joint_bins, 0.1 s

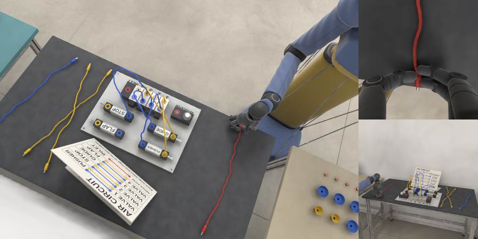R joints -14 6 2 121 19 -108 55, 470 -318 8, -1 0 -100, 27 -96 0, 3, tips 0 -15 157, 15 6 160, -15 15 160. Torso joints 921. Base. Camera 1055 -474 1251, -32 -10 -94, -56 82 10

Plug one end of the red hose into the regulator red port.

126 129 130 132 128 126 126 0 128 125 130 128 129 130 128 129 130 128 128 128 128
